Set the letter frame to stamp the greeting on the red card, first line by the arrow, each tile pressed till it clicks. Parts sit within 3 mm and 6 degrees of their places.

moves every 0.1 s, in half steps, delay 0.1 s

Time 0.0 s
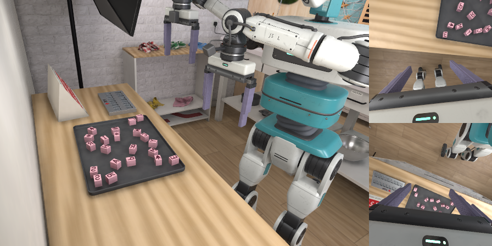C529 R500566499500600500569500428128e521514569 L537589426500600500431500572128e601534388

hold
L510498496
L527496490
L558490479
L593482466500498500500
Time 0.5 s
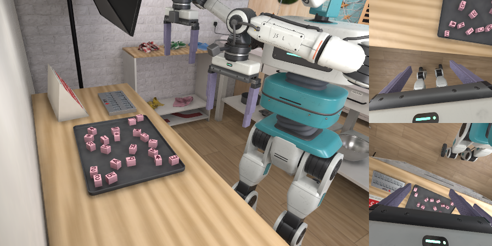C529 R500566499500600500569500428128e521514569 L541589424500600500431500572128e603534386

L613478458e592486428
L618480457e603466437
L618480457500498497500
L618478457
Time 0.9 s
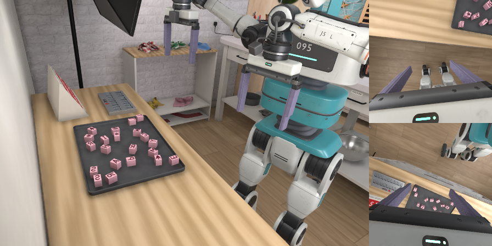C529 R501566498500600500569500428128e521514569 L565584415499600499430499571128e621531371

L618478457
L618478457
L618478457500498497500
L618480457
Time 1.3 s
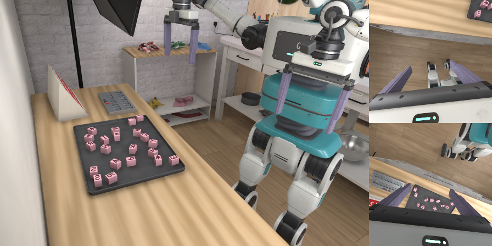C529 R500566498500600500569500428128e521514569 L590579405499600500429499571128e646531362

L609482462
L593482466500498497500e605504509
L572486473
L548492483
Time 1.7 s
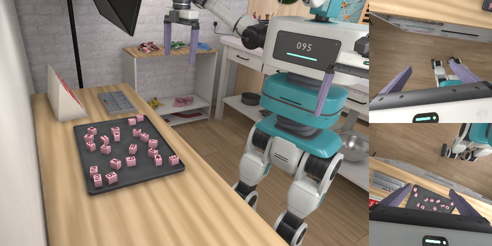C529 R501566498500600500569500428128e521514569 L610576398499600499428499570128e672532361

L524496490
hold
L501498499
hold
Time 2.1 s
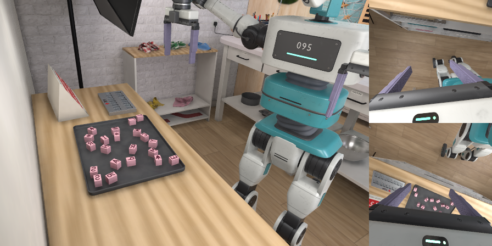C529 R500566499500600500569500428128e521514569 L617575396500600500428500569128e679533363

L500500500
hold
R497502503
R496502507501502501500
R494504511e507498507
R493508516503504503500e510496510
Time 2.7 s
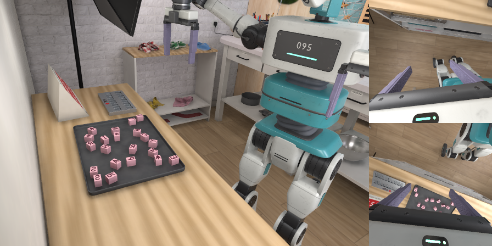C529 R500567499500600500569500428128e521514569 L617575396500600500428500569128e679533363

R490510521504504504500e513496513
R489510525503504506500e514500514
R487512530503506506500e515502518
R487514532504506504500e515502518
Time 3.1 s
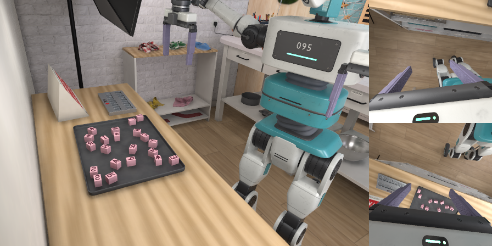C529 R498569504497600502567504426128e524514572 L617575396500600500428500569128e679533363

R486518537504506504500e518502518
R487520538504508504500e520504523
R487522541504508504500e520506523
R490526544503508503500e521508521
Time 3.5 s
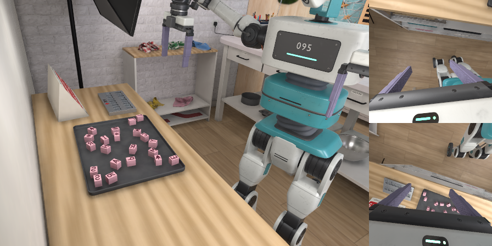C529 R495572511494600505563508422128e528515577 L617575396500600500428500569128e679533363

R493530544503508503500e524510524
R496530541504506501500e521514524
R497534540503506500500e520516523
R500536540e521520524
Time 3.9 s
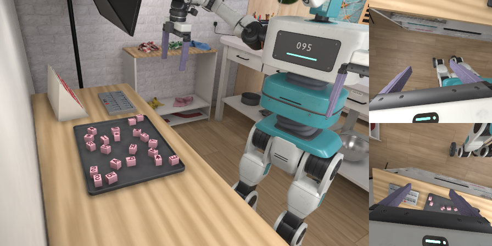C529 R494579521493599507558510419128e533518582 L617575396500600500428500569128e679533363

R504538535500504500500e521524524
R507540530500504500500e517530523
R508542525500502497500e514532520
R511542520499500496500e513534518
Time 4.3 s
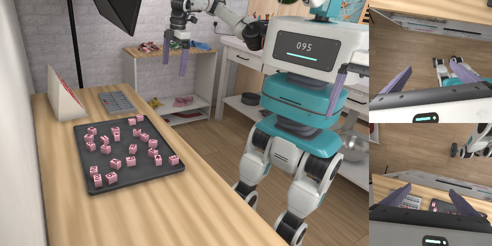C529 R494586527493599507556510418128e537523588 L617575396500600500428500569128e679533363

R514542514499500496500e511534517
R514540509497500497500e510530513
R516540504497498497500e508532511
R516536501497498497500e507530510
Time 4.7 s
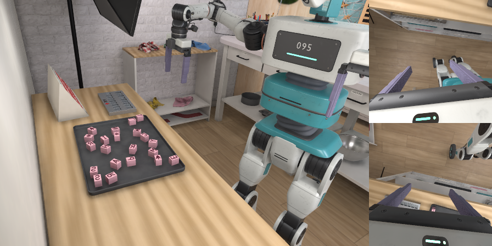C529 R497596531496600505556507417128e540530591 L617575396500600500428500569128e679533363

R516534499497498497500e507530510
R514532497496496496500e504524504
R514528494e503520503
R513522493497496497500e501522504
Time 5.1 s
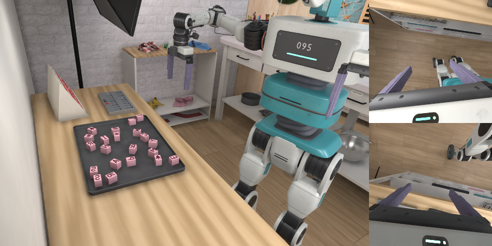C529 R500604531498600503558503418128e542536593 L617575396500600500428500569128e679533363

R510518493e503518506
R507516496497498500500e504510501
R507512496499498499500e501510501
R504504496e499510501
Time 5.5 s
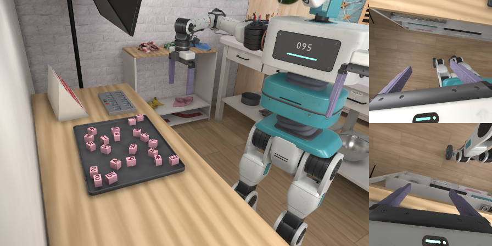C529 R503609530499600501560501420128e542540594 L617575396500600500428500569128e679534363

Re499500499
hold
hold
hold
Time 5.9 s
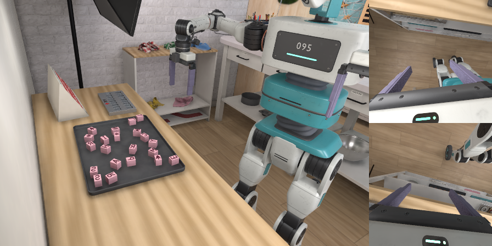C529 R503609530500600501560501420128e542541594 L617575396500600500428500569128e679534363

hold
B505500499
B518500498
R499502499 B533500496
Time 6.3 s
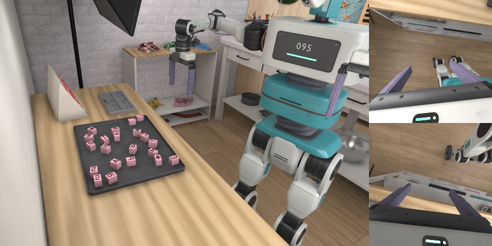C529 R503609529500600500560500420128e542541593 L617575396500600499428500569128e678534362

L494502494501500499500 B542500495
B540500495
L501500501 B528500497
B511500499
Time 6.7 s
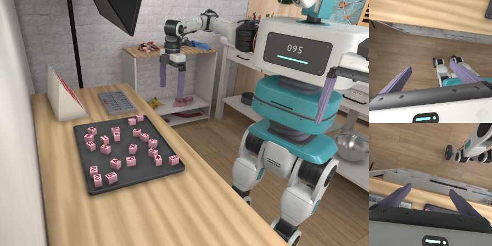C529 R491610519500600501559501419128e532541583 L603575384500600500429500570128e665534351

B501500500
B499500500
B501500499
B503500499
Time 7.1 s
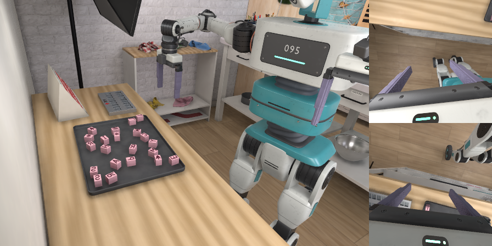C529 R490609518500600500559500419128e530540581 L601575382500600500429500571128e663534348

B505500499
B506500500
B506500500
B506500499
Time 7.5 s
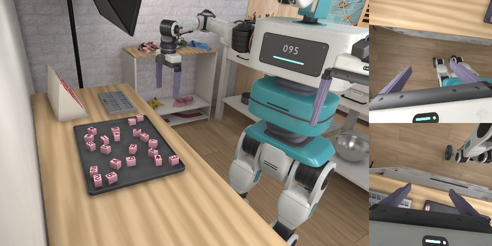C529 R488609517500600500559500419128e529541580 L600575381500600500429500571128e661534347

B507500499
B508500499
B509500499
B510500499
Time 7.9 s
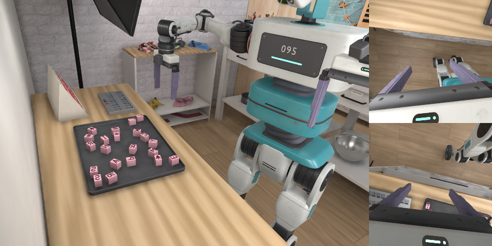C529 R486609515500600500558500419128e527541579 L597575379500600500429500571128e659534345

B510500499
B510500498
B510500498
B510500499
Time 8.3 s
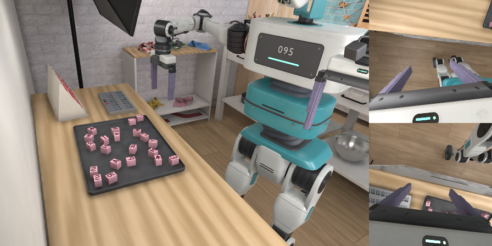C529 R483609513500600500558500419128e524541576 L594575376500600500430500571128e655534342

B510500499
B511500499
B511500499
B511500499
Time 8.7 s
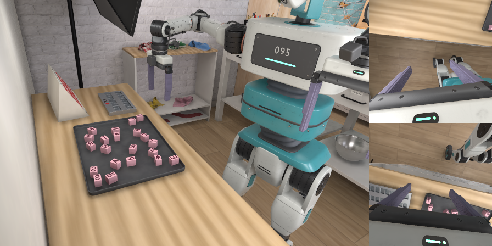C529 R481609511500600500558500418128e521541573 L590575373500600500430500571128e651534338

B510500498
B510500498
B510500499
B509500499
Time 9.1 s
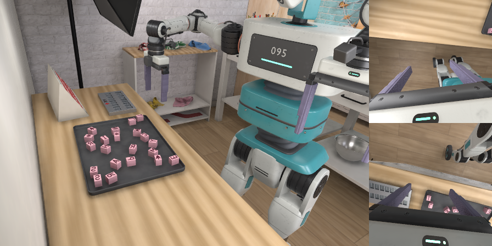C529 R477609508500600500557500418128e518541570 L586575370500600500430500572128e647534335

B509500499
B508500499
B508500499
B507500499
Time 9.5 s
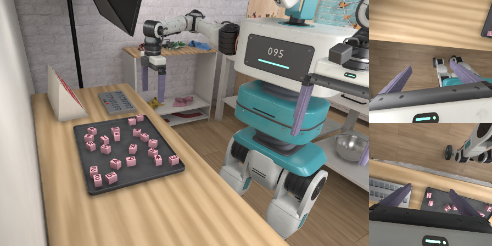C529 R474609506500600500557500418128e515541568 L583575368500600500431500572128e644534332

B506500499
B505500499
B505500500
B504500500
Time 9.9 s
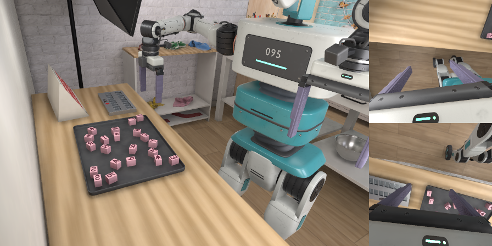C529 R472609504500600500557500418128e514541566 L580575366500600500431500572128e641534330

B503500500
hold
B501500500
hold
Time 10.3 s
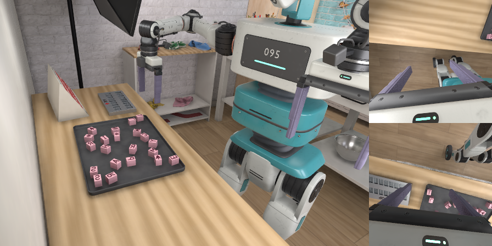C529 R471609503500600500557500418128e513541566 L579575365500600500431500572128e640534330

hold
hold
hold
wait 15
R484526490500500500460
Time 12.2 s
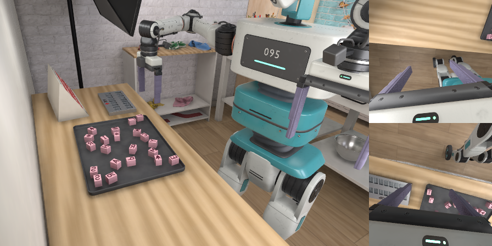C529 R471609503500600500557500418128e513541566 L579575365500600500431500572128e640534329

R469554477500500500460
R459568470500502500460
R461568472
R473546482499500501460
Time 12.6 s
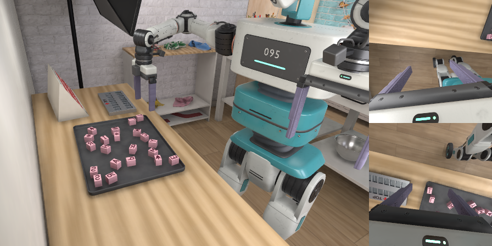C529 R465619499500600501556500417109e505541562 L579575365500600500431500572128e640534329

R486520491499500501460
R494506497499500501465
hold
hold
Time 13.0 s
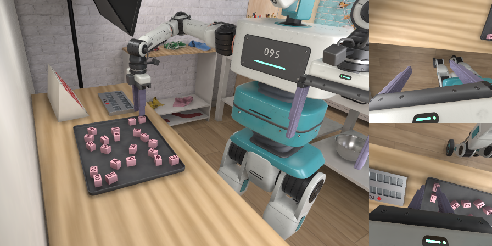C529 R462625496500600500556500417039e500542559 L579575365500600500431500572128e640534329

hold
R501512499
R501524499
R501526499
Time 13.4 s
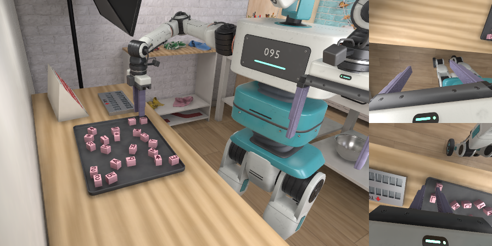C529 R462627496500600500556500417035e500542559 L579575365500600500431500572128e640534329

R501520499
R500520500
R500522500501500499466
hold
